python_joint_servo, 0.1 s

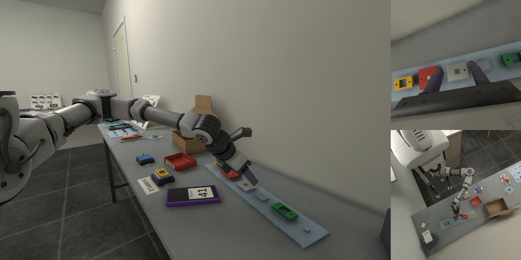R joints -50 100 96 120 120 56 -63, 789 -115 46, 60 -22 -77, -34 -94 0, 62. Torso joints 591. Camera 318 -381 328, 66 71 -24, 73 -69 -2
arm.servo_j([-0.880, 1.741, 1.681, 2.097, 2.093, 0.985, -1.100])
arm.gripper.move(0.062)
torso.move(0.591)

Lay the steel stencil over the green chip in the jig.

arm.servo_j([-0.879, 1.739, 1.684, 2.095, 2.097, 0.983, -1.100])
